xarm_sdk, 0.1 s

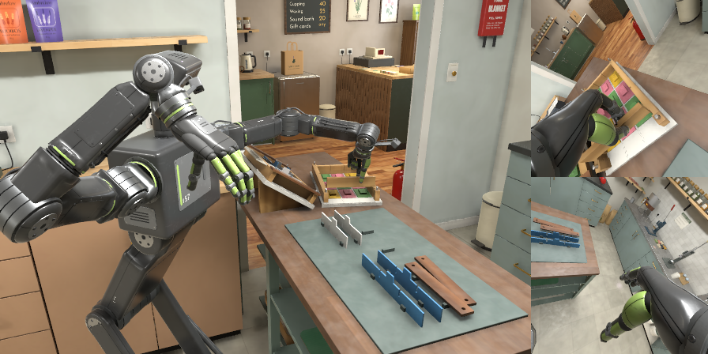R 361 -298 396, 0 0 -100, 100 0 0, 96, tips 15 -12 123, 21 106 124, 4 106 125, -13 107 122, -28 104 102. L 444 593 99, -8 -5 -100, 33 -94 2, 6, tips 17 -34 125, 23 -57 126, 8 -54 124, -10 -43 56, -22 -42 51. Base. Camera 724 -896 687, -39 85 -36, 91 40 -3
right.set_servo_cartesian([360.5, -297.8, 396.2, -179.8, -0.3, 90.0])
right.set_gripper_position(850)
right.move_thumb(15.0, -12.1, 123.1)
right.move_index(21.1, 105.7, 124.2)
right.move_middle(4.0, 106.3, 125.3)
right.move_ring(-12.5, 106.7, 121.6)
right.move_little(-28.1, 104.4, 102.2)
left.set_servo_cartesian([443.7, 592.6, 99.3, 178.6, 5.2, 19.3])
left.set_gripper_position(55)
left.move_thumb(16.9, -34.4, 124.5)
left.move_index(22.9, -56.8, 125.8)
left.move_middle(8.3, -54.5, 124.3)
left.move_ring(-10.2, -42.6, 55.8)
left.move_little(-22.1, -41.9, 51.1)
base.move(0.0, 0.0, 0.0)

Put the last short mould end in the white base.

left.set_servo_cartesian([442.4, 592.1, 97.9, 178.8, 6.6, 17.8])
left.set_gripper_position(0)
left.move_thumb(19.3, -59.0, 114.7)
left.move_index(21.3, -46.7, 122.2)
left.move_middle(5.7, -42.8, 118.0)
left.move_ring(-10.6, -42.1, 56.2)
left.move_little(-21.4, -41.1, 51.0)
